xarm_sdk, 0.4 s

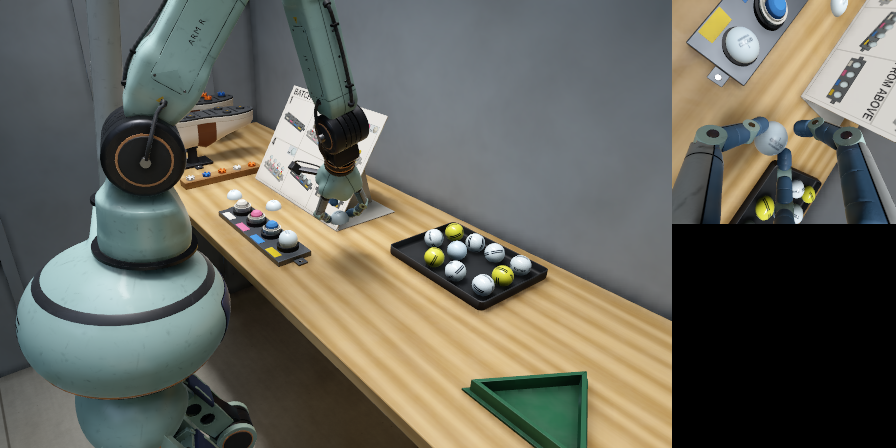R 345 125 112, 15 47 -87, 86 37 35, 35, tips 0 -28 146, 18 11 144, -24 14 146. Base. Camera -10 -802 585, 32 83 -46, 94 -35 0
arm.set_servo_cartesian([345.0, 125.1, 112.1, 157.9, -20.5, 121.5])
arm.set_gripper_position(212)
arm.move_thumb(0.0, -28.3, 145.8)
arm.move_index(18.1, 10.6, 144.0)
arm.move_middle(-23.8, 14.4, 145.8)
base.move(0.0, 0.0, 0.0)

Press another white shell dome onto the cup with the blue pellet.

arm.set_servo_cartesian([271.6, 185.0, 102.7, 161.9, -23.9, 136.2])
arm.set_gripper_position(124)
arm.move_thumb(0.0, -23.3, 144.4)
arm.move_index(18.0, 10.6, 144.0)
arm.move_middle(-19.4, 8.0, 143.7)
base.move(-0.1, 0.0, 0.0)
